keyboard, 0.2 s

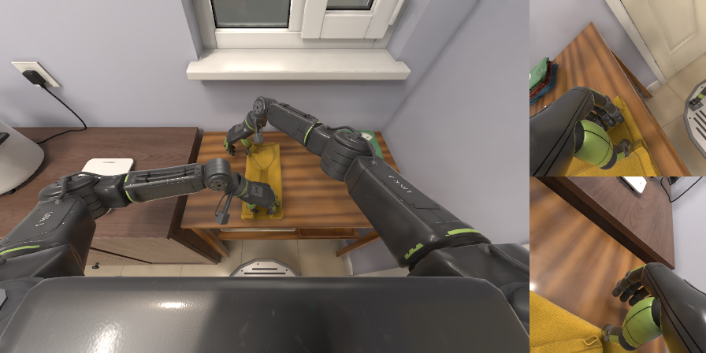R -99 557 468, 1 100 1, -100 1 3, 42, tips 15 19 124, 21 75 125, 4 75 125, -12 75 122, -27 77 110. L -9 570 227, 0 100 1, -100 0 2, 26, tips 16 -31 123, 21 -70 125, 4 -73 125, -12 -70 122, -28 -72 109. Base. Head 0 57. Camera 596, 0 84 54, 100 0 0

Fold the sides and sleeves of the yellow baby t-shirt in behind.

R> r11 s1 e1 L> a1 f1 x10 thumb 0 -3 -1 index 0 3 -1 middle 0 3 -1 ring 0 3 0 little 0 4 0
